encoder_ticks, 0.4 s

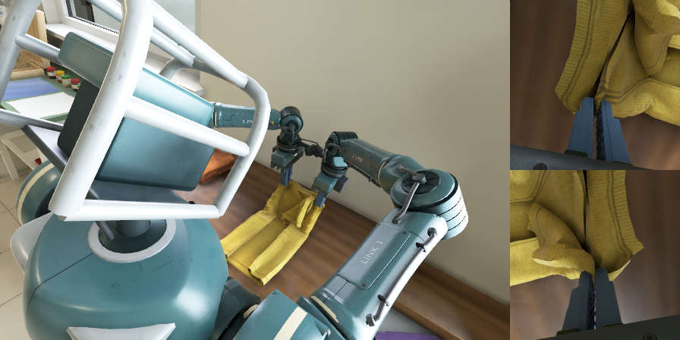R joints 117 13 -124 73 -57 68 136, 560 -67 97, 10 7 -99, 99 2 10, 4. L joints 100 17 -94 70 -83 86 143, 568 60 100, 11 -7 -99, -99 -1 -11, 6. Torso joints 264. Base. Camera -99 -248 614, 70 45 -56, 60 -79 12
3384,2198,637,2877,1401,2823,3596,4,3185,2241,982,2840,1102,3022,3674,6,264,0,0,2048

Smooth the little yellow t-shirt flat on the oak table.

3351,2187,630,2841,1382,2793,3581,6,3162,2225,970,2803,1074,2983,3652,3,264,0,0,2048
